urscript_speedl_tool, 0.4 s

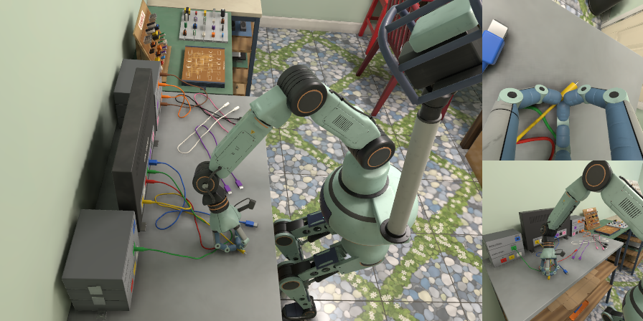R 93 1117 688, 41 84 -34, -25 -26 -93, 5, tips 0 -11 133, 9 5 130, -8 5 133. Base. Camera 1123, 7 73 68, 100 -9 0

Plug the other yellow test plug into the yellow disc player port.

speedl(in_tool([0.007, 0.004, -0.014, 0.00, 0.00, 0.00]), a=5)
rq_move(255)
set_thumb([0.000, 0.000, 0.000])
set_index([0.000, 0.000, 0.000])
set_middle([0.000, 0.000, 0.000])
set_base([0.000, 0.000, 0.000])
